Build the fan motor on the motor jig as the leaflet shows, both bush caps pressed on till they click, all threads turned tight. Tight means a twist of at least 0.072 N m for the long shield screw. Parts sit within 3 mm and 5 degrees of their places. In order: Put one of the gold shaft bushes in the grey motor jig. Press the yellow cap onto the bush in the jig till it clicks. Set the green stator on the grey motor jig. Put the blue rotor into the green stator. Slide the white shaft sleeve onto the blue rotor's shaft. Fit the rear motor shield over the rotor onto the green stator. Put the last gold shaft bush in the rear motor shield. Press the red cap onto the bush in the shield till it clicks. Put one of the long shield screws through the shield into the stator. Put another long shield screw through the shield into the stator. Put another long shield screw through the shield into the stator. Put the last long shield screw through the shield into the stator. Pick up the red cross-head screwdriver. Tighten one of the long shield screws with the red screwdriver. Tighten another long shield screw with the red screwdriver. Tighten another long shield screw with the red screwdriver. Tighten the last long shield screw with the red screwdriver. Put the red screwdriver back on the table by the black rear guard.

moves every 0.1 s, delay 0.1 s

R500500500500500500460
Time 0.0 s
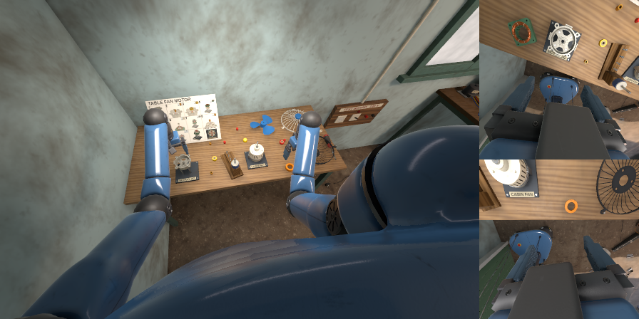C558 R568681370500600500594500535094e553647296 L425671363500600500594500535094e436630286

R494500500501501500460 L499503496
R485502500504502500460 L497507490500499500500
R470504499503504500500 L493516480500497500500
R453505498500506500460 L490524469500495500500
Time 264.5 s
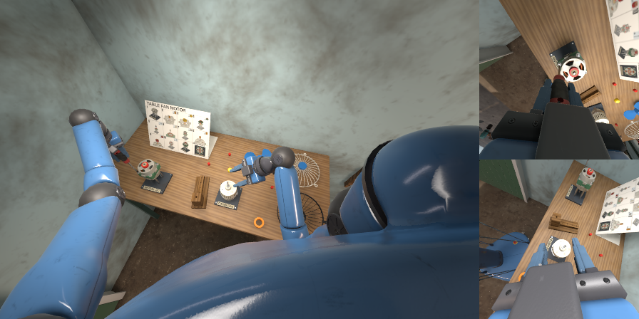C558 R494660327431572505475470592050e547654255 L367667358500600500573500568031e407615289

L500499500500442500500
L500499500500442500500
L500500500500442500500
L500500499500442500500
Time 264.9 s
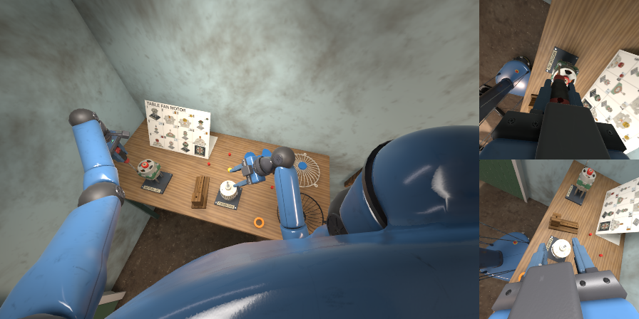C558 R494660327431572505475470592050e547654255 L367667358500600500493500600031e407615289

L500499499500443500500
L501499500500442500500
L501500500500446500500
L500503500500467500500
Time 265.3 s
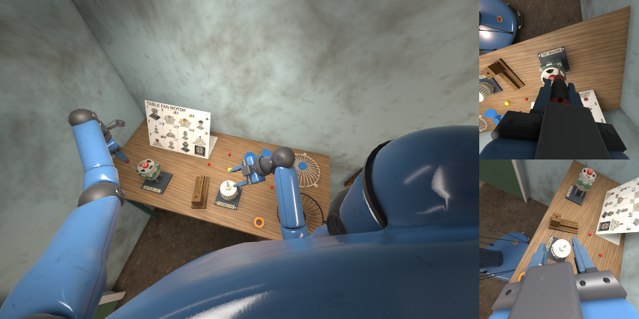C558 R494660327431572505475470592050e548654255 L367667358500600500419500558031e407615289

L500506499500493500500
L501506499500523500500
L500506499500546500500
L500506500499556499500
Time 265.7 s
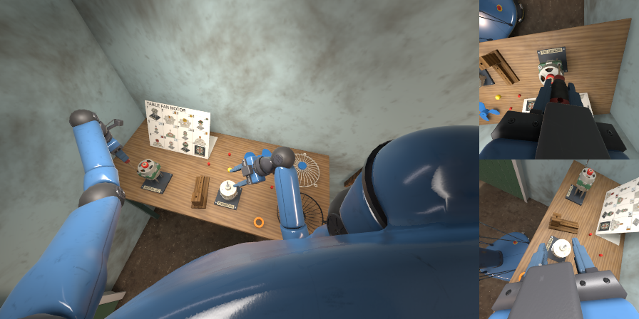C558 R494660328431572505475470592050e547654255 L367667359499600501422499563031e407615290

L500506500499559499500
L500506500499559500500
L500506499500558500500
L500506499500559500500
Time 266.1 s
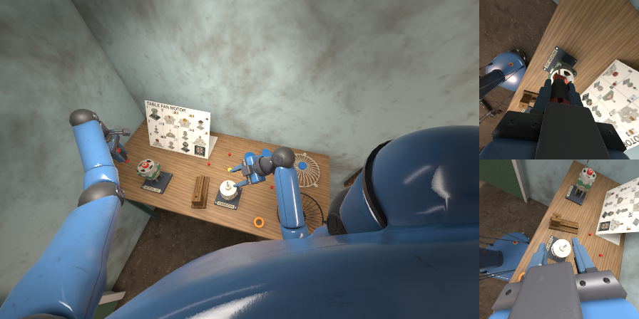C558 R494660327431572505475470592050e547654255 L367667358500600500487500599031e407615290

L500506500499559500500
L500506500499559500500
L500506499499558499500
L500507499500559499500
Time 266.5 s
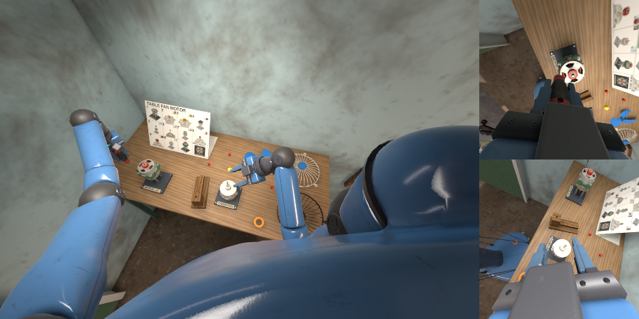C558 R494660328431572505475470592050e547654255 L367667358499600500569500573031e407615290

L500507499500559499500
L500506500500558500500
L500506500499555500500
L500506500499535500500
